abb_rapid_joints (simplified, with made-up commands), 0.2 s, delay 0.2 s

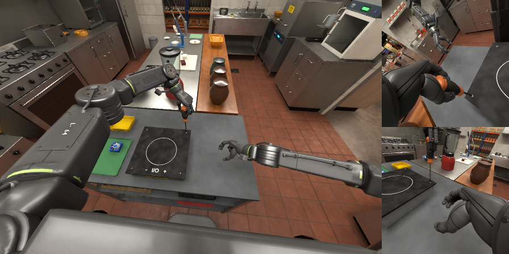R joints 66 63 -104 122 28 -24 87, 419 -117 173, -13 51 -85, 97 25 1, 44, tips 12 11 104, 20 67 105, 5 68 105, -8 34 55, -18 33 50. L joints 84 18 -95 47 128 -80 -93, 586 83 259, 0 0 -100, 43 90 0, 26, tips 13 -18 104, 19 -57 105, 5 -57 105, -9 -36 47, -18 -35 43. Torso joints 918. Base. Head 6 51. Camera 130 7 722, 62 6 -78, 10 -99 0
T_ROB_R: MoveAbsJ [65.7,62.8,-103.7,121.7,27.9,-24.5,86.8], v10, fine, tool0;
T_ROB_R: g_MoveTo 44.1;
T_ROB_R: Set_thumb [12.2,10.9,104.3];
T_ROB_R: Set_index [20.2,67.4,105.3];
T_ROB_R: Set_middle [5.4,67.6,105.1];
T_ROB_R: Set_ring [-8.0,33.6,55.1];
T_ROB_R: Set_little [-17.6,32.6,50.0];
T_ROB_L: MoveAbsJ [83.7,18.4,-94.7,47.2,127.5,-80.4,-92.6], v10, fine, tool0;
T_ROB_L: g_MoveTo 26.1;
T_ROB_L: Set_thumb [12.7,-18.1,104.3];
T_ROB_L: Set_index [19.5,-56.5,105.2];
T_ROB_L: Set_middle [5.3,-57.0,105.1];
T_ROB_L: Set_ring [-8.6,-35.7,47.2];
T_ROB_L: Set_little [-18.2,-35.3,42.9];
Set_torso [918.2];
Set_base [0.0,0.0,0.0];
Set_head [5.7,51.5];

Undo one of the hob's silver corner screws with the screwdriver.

T_ROB_R: g_MoveTo 44.3;
T_ROB_R: Set_thumb [12.0,10.8,104.2];
T_ROB_R: Set_index [20.2,67.6,105.3];
T_ROB_R: Set_middle [4.9,67.3,105.0];
T_ROB_R: Set_ring [-8.0,33.7,54.9];
T_ROB_R: Set_little [-17.9,33.1,49.5];
T_ROB_L: MoveAbsJ [83.0,18.2,-94.6,46.6,127.2,-79.6,-92.3], v20, fine, tool0;
T_ROB_L: g_MoveTo 11.5;
T_ROB_L: Set_thumb [14.7,-38.1,99.2];
T_ROB_L: Set_index [18.3,-45.8,102.1];
T_ROB_L: Set_middle [5.1,-48.3,102.1];
T_ROB_L: Set_ring [-8.9,-35.1,47.0];
T_ROB_L: Set_little [-17.9,-35.3,42.8];
Set_base [-0.1,0.2,0.0];
